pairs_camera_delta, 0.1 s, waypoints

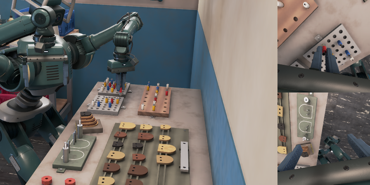R -299 -34 1234, -4 94 33, -96 5 -28, 110. L -79 -24 1660, -5 94 34, -86 13 -49, 10. Base. Camera 640, 4 -94 -33

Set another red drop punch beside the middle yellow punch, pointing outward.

R: position x=+1 y=+0 z=+0 | L: position x=-20 y=+0 z=-2 rotation rx=-0.4 ry=+8.6 rz=+3.3 grip=-3 | base forward=+0 left=+0 turn_left=+0.0
